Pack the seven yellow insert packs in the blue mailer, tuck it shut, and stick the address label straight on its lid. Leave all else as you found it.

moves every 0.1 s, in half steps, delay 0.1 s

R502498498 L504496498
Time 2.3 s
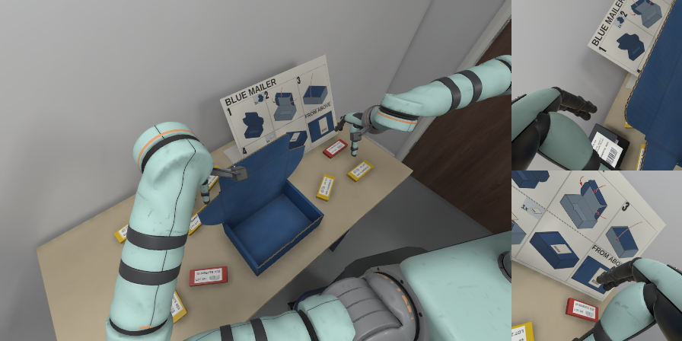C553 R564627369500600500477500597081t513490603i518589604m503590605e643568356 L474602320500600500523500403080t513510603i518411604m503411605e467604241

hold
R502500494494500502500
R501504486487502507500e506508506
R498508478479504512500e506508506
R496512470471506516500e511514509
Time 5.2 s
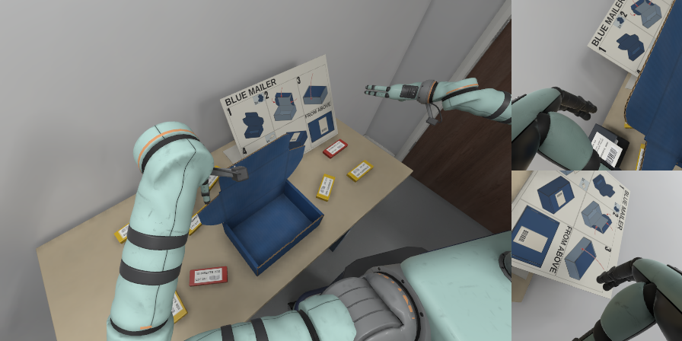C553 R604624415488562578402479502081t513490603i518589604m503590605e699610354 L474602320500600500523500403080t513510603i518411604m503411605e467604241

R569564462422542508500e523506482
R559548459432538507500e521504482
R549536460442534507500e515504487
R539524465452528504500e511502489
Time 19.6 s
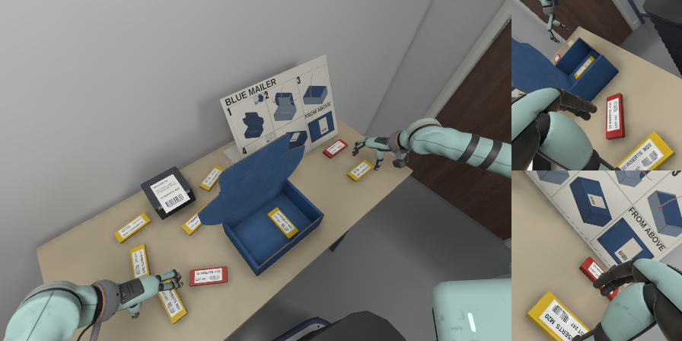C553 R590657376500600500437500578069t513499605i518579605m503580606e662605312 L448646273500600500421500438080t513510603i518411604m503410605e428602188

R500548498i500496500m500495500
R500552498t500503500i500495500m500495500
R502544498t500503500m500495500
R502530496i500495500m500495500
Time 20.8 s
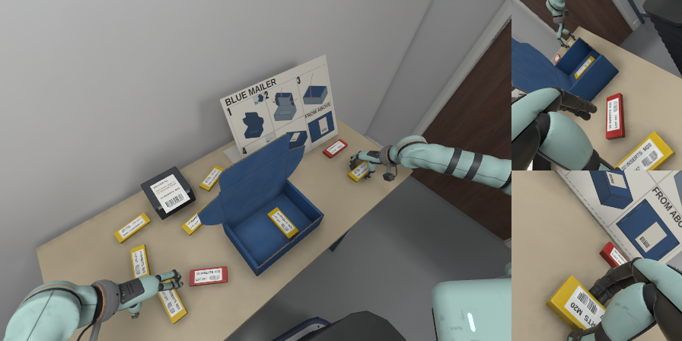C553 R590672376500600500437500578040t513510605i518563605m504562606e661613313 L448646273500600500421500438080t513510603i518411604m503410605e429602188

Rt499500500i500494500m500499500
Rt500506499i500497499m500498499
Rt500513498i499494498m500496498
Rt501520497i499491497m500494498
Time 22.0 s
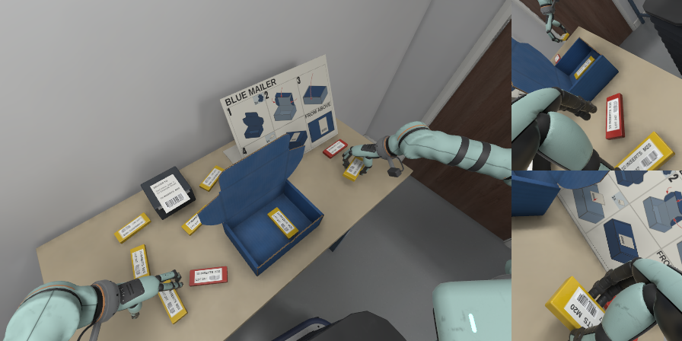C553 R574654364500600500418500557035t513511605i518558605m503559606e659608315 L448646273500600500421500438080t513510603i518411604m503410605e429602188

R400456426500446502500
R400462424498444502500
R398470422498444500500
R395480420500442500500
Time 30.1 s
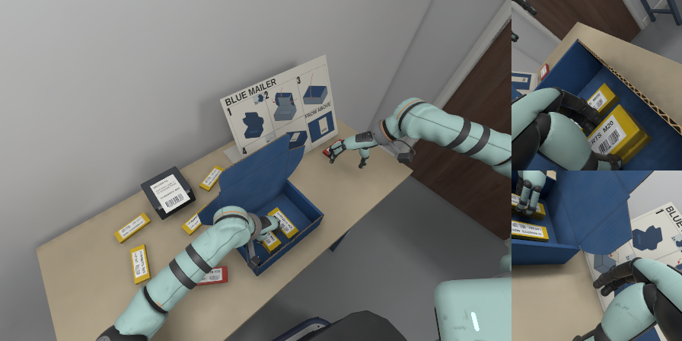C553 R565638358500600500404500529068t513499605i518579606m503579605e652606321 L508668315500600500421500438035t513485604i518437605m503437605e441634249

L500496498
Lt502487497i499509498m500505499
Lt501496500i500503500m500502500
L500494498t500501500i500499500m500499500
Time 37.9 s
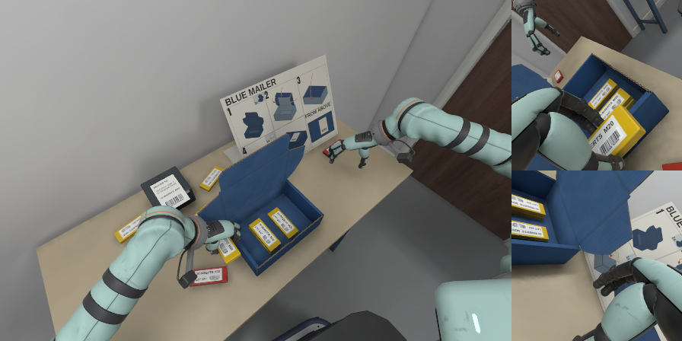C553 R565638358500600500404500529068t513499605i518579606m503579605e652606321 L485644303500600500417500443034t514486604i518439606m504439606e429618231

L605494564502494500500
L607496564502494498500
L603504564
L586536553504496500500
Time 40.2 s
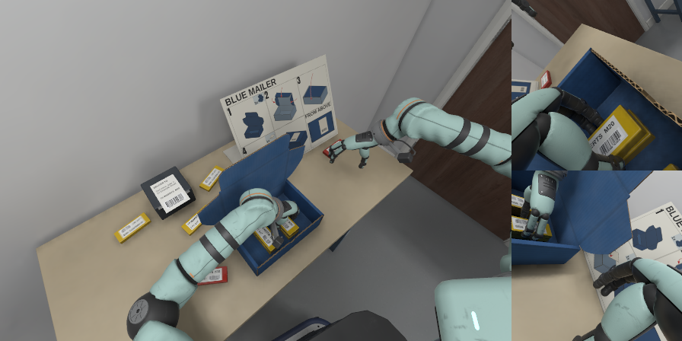C553 R565638358500600500404500529068t513499605i518579606m503579605e652606321 L522668327500600500421500439035t514487605i518439606m504439605e452634262

L500490496t500501500i500498500m500498500
L500470496t500501500i500497500m500497500
L498444498t500502500i500497500m500497500
L496414494500498500500t500507500i500490500m500491500
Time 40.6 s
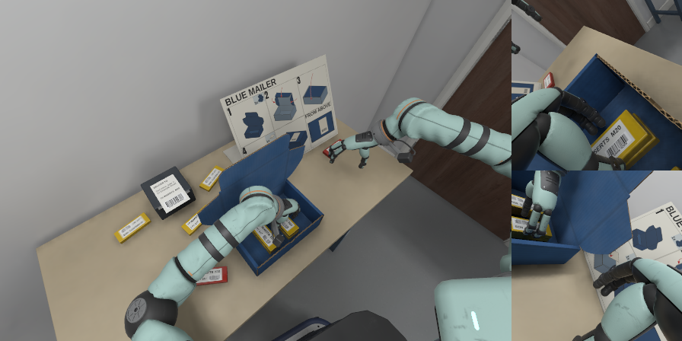C553 R565638358500600500404500529068t513499605i518579606m503579605e652606321 L522663327500600501421500439040t513489605i518437606m504437605e452632262

L485396487500496500500t500512500i500486500m500487500
L453416468500486500500i500486500m500486500
L422448446500476500500t499506500i500492499m500491500
L402474433498472500500
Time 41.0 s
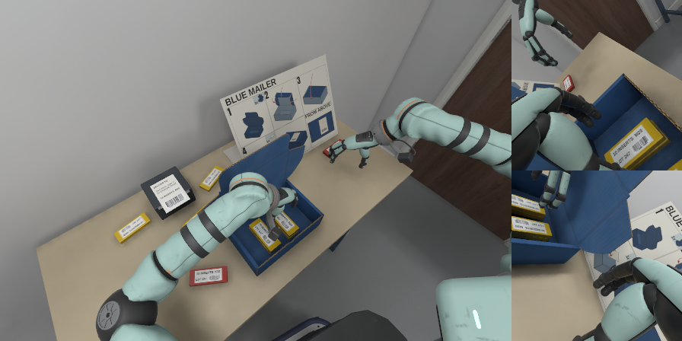C553 R565638358500600500404500529068t513499605i518579606m503579605e652606321 L515645322500600501426501433065t513500605i518422606m504423605e446620261

L396490430498472498500
L396498428498470498500e441492390
L396500428498470500500
L398500430498470502500
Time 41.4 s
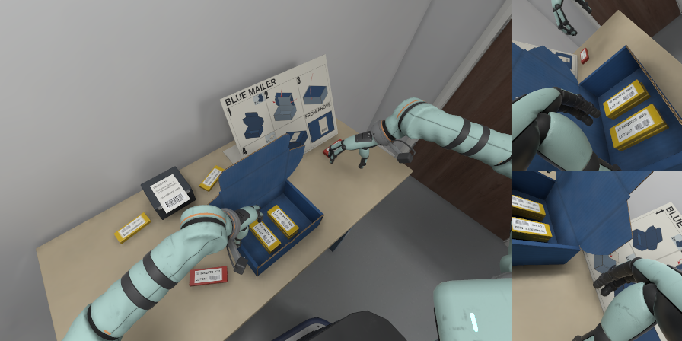C553 R565638358500600500404500529068t513499605i518579606m503579605e652606321 L493643307501600501443502418067t513501605i518421605m504421605e431616239

L398500430498470502500
L396500430498470500500
L395502434498468500500
L388504455498460500500
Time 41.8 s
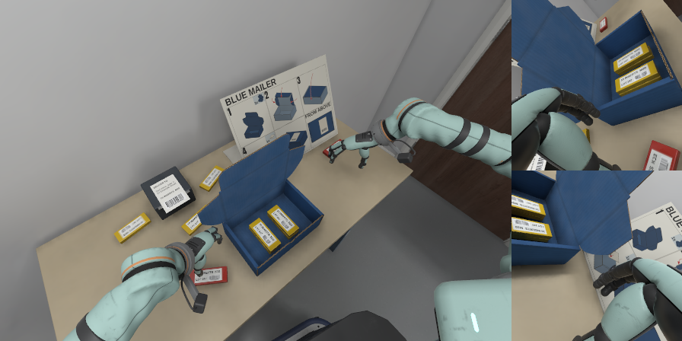C553 R565638358500600500404500529068t513499605i518579606m503579605e652606321 L470644292501600501464501407067t513501605i518421605m504421605e425608210

L386510483498454500500
L391516523498448502500
L398520556498444502500
L406524576500444502500
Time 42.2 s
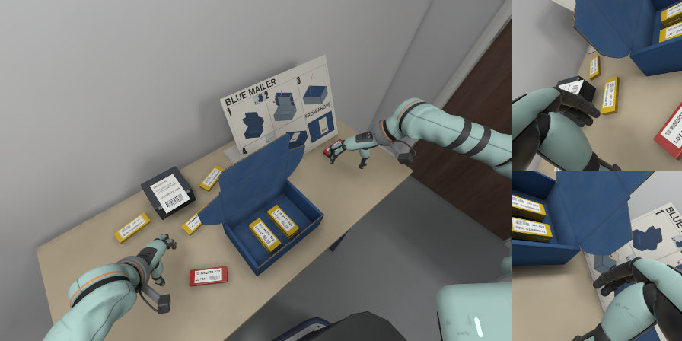C553 R565638358500600500404500529068t513499605i518579606m503579605e652606321 L446647293501600500499500400067t513501605i518421605m504421605e427601196

L412524581500444502500
L414522581500444504500
L416522579500444504500
L418522579500444504500
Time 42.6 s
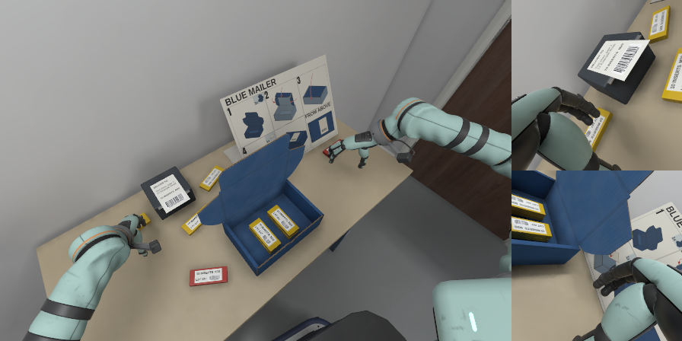C553 R565638358500600500404500529068t513499605i518579606m503579605e652606321 L425652310501600500540499409067t513501605i518421605m504421605e425612212

L424522574502448504500
L442516559502460504500
L461510539500472504500
L481504520500486504500
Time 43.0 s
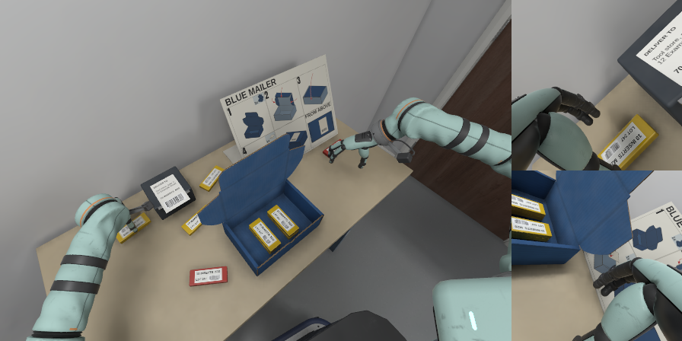C553 R565638358500600500404500529068t513499605i518579606m503579605e652606321 L410657325501600499569499428067t513501605i518421605m504421605e429617231

L496500506502496504500
hold
L502498498
hold
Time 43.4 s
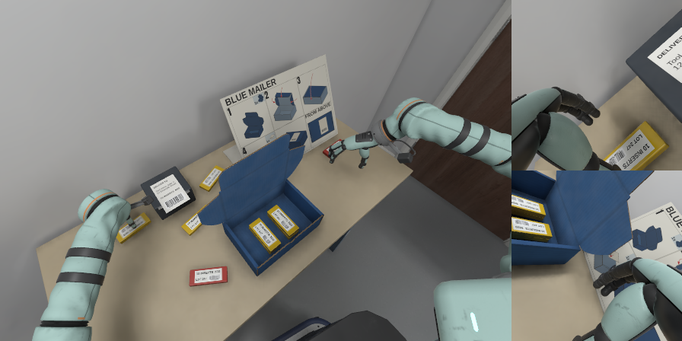C553 R565638358500600500404500529068t513499605i518579606m503579605e652606321 L409657327500600500572500430067t513501605i518421605m504421605e430618235

hold
L504498500
hold
hold
hold
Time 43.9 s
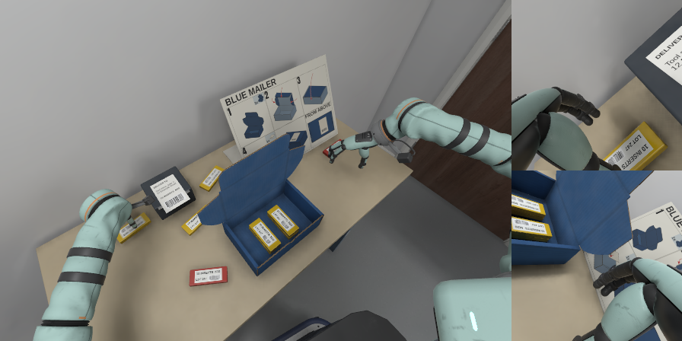C553 R565638358500600500404500529068t513499605i518579606m503579605e652606321 L409657327500600500572500430067t513501605i518421605m504421605e430618235

L502516498t500497500i500506500m500505500
L502538498
L500548498t500497500i500506500m500505500
L500550498t500497500i500506500m500505500
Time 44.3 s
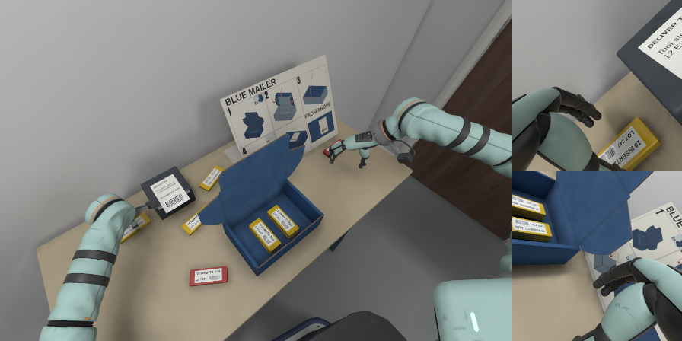C553 R565638358500600500404500529068t513499605i518579606m503579605e652606321 L409663327500600500572500430060t513498605i518426605m504425605e430620235

L502542498t500497500i500506500m500505500
L502530498t500497500i500506500m500505500
L502512498t500497500i500505500m500505500
Lt500497500i500505500m500505500
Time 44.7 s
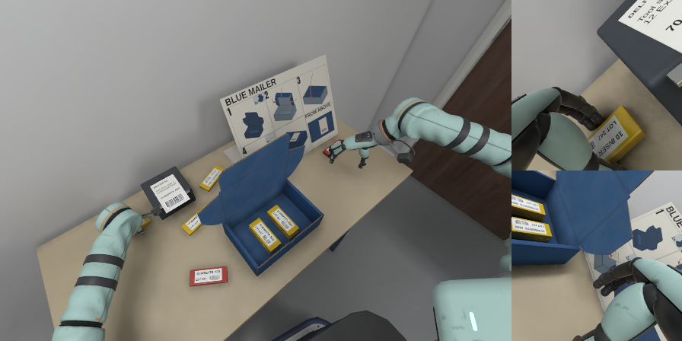C553 R565638358500600500404500529068t513499605i518579606m503579605e652606321 L409672327500600500572500430051t513495605i518432605m504430605e431625235

Lt500497500i500505500m500505500
L500498498t500497500i500505500m500505500
Lt500496500i500499500m500505500
Lm500505500
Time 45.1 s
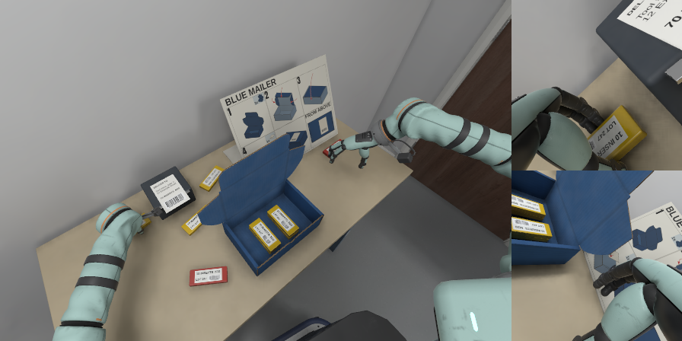C553 R565638358500600500404500529068t513499605i518579606m503579605e652606321 L409672327500600500572500430042t513492605i518438605m504436605e431625235

Lt500496500m500505500
Lt500495500m500500499
Lt500499499i500501500m500501499
Lt500493499i499505500m500503499
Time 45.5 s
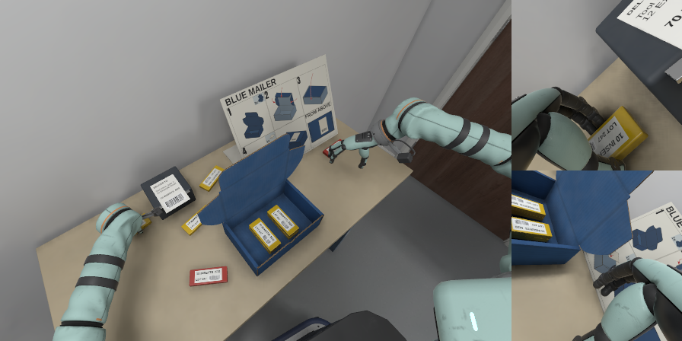C553 R565638358500600500404500529068t513499605i518579606m503579605e652606321 L409672327500600500572500430039t513489605i518435605m504438605e431625235

L502496498t500488498i499509499m500506499
Lt501484497i499510498m500507498
Lt501485498m500508498
Lt501484497i500509498m500510497
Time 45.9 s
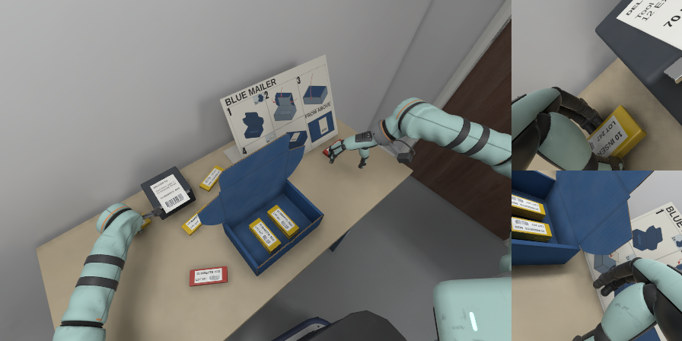C553 R565638358500600500404500529068t513499605i518579606m503579605e652606321 L409672327500600500572500430035t513487604i517439605m504439605e431625235

Lm500510498
L502494496t500483497m500509498
hold
hold
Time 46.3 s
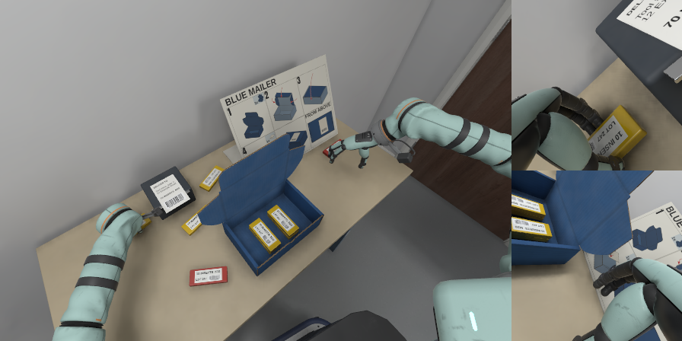C553 R565638358500600500404500529068t513499605i518579606m503579605e652606321 L409672327500600500572500430035t513487604i517440605m503440606e431625235

hold
L502466496500502500500
L509438491500506500500
L536428467500522500500
L563432439500538500500
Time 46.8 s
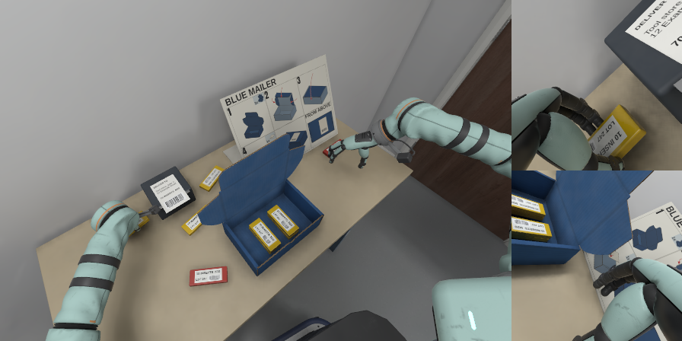C553 R565638358500600500404500529068t513499605i518579606m503579605e652606321 L410666326500600500570501429035t513487604i517440605m503440606e430622234

L580444421500550500500
L588458415500556498500
L591464413498558496500
L593464412498558498500
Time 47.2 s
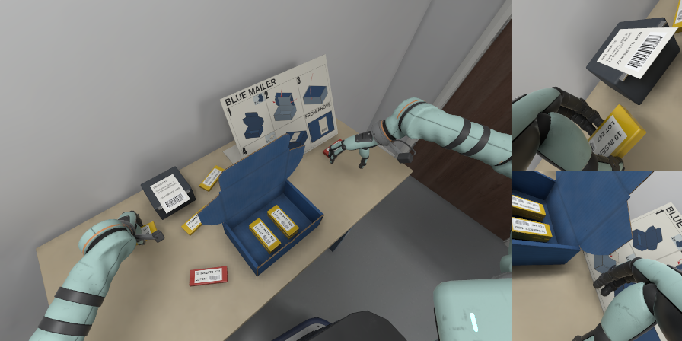C553 R565638358500600500404500529068t513499605i518579606m503579605e652606321 L426654311498600501541502409035t513487604i517440605m503440606e425614215

L594464414498558498500
L596464418498558496500
L606466440498558496500
L616472467498560498500
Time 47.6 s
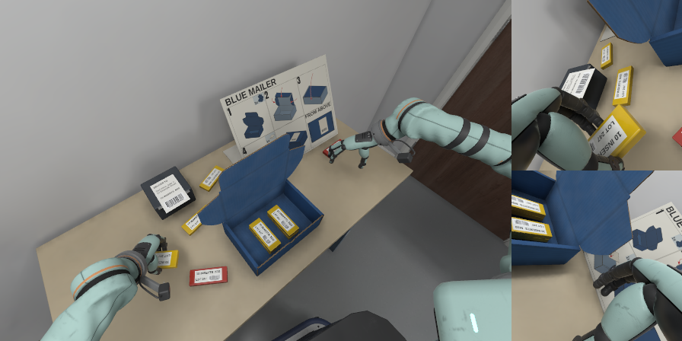C553 R565638358500600500404500529068t513499605i518579606m503579605e652606321 L446647292499600501499501400035t513487604i517440605m503440606e426603197

L617484507498556498500e491530565
L616490543498550496500
L613494561498544498500
L614496567500542498500
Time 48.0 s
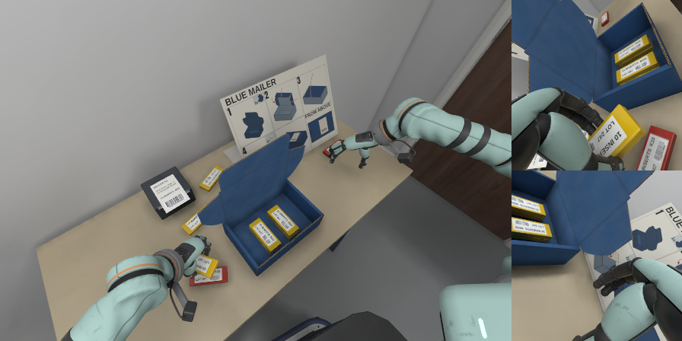C553 R565638358500600500404500529068t513499605i518579606m503579605e652606321 L471643293500600500458500409035t513487604i517440605m503440606e425607208

L614494567502542498500
L611498563502540500500
L603518558502536500500
L588542551502532498500t499483497m501509497
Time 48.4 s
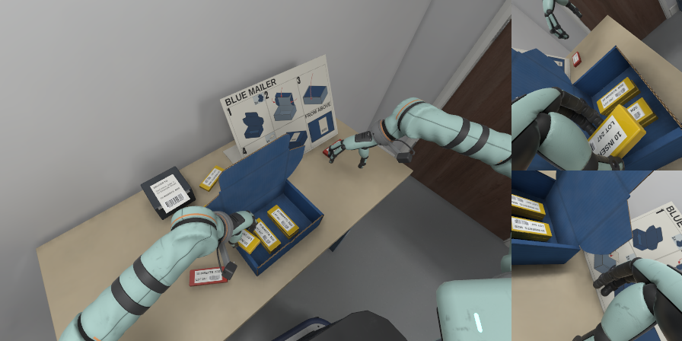C553 R565638358500600500404500529068t513499605i518579606m503579605e652606321 L496644308500600500432499427035t513487604i517440605m503440606e432616239

L555572532502520498500
L519588511
L502570498
L498540494502500500500
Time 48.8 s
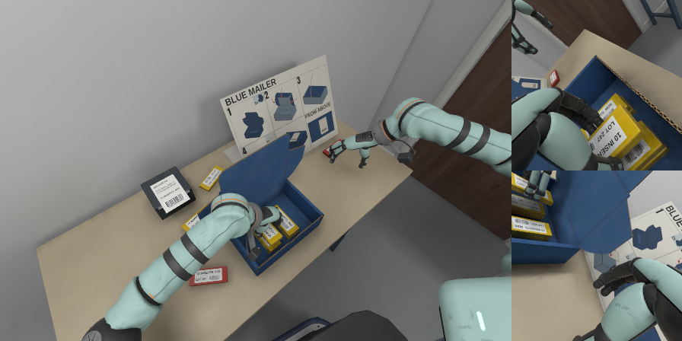C553 R565638358500600500404500529068t513499605i518579606m503579605e652606321 L509659316500600499421500438035t512487604i518440605m504440606e440627250

L498516496
hold
hold
L500496498
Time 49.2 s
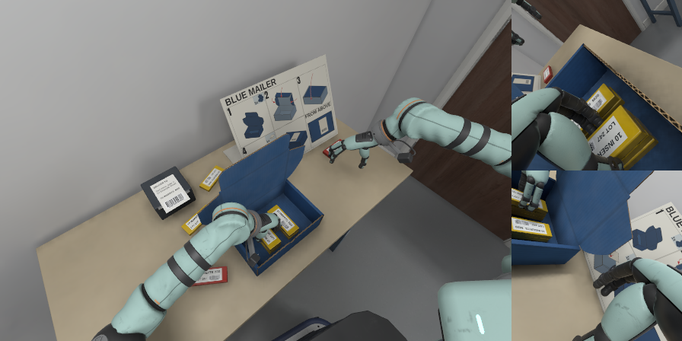C553 R565638358500600500404500529068t513499605i518579606m503579605e652606321 L508664316500600500421500439035t512487604i518440605m504440606e441631249

hold
hold
hold
L498498496
hold
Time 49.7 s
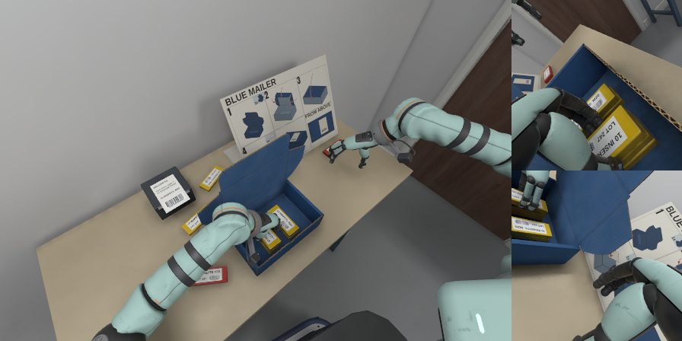C553 R565638358500600500404500529068t513499605i518579606m503579605e652606321 L508664316500600500421500439035t512487604i518440605m504440606e441631249

hold
L500496498
Lt501483498
Lt501491499i500504499m500505498
Lt500499500i500499500m500500501
L500494498t500501500m500499500
